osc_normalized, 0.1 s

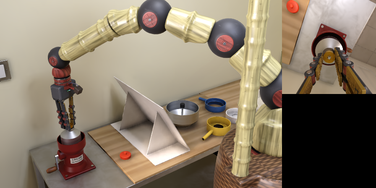R 593 538 1002, 0 0 -100, -54 84 0, 28. Camera -569 737 1656, 82 -37 -43, -43 -90 -3

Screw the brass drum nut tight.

[0.000, 0.000, 0.000, 0.000, 0.000, -0.332, 0.74]
